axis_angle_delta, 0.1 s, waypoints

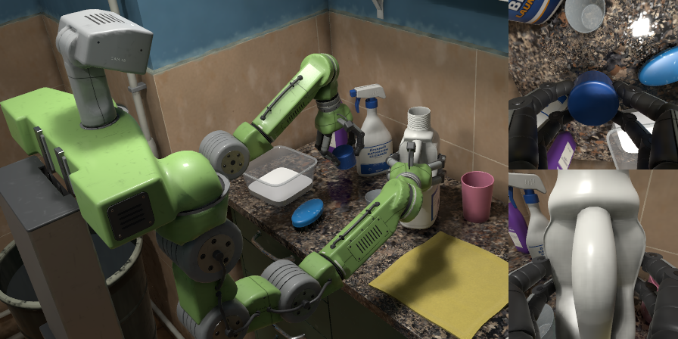R 746 -53 1074, 80 57 -22, 58 -82 0, 77, tips 19 -45 146, 18 48 147, -18 52 147, -18 -49 146. L 670 138 1060, 18 -2 -98, -97 19 -18, 42, tips 19 28 145, 18 -30 145, -18 -25 145, -18 25 145. Camera -253 -1023 1902, 43 75 -50, 82 -56 -14

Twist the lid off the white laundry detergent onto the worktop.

right position: 4.4 4.1 0.0; rotation: 0.75 -0.52 -0.41 0.8; gripper: 6.2; thumb: 0.0 4.0 -1.0; index: 0.0 -6.1 -2.3; middle: 0.0 -6.4 -2.1; ring: 0.0 6.1 -2.1
left position: 0.5 2.0 -7.8; rotation: 0.22 0.71 -0.67 9.1; gripper: 2.7; thumb: -0.1 -3.4 -1.5; index: 0.2 5.1 -2.9; middle: 0.2 4.6 -2.8; ring: 0.2 -4.6 -2.8
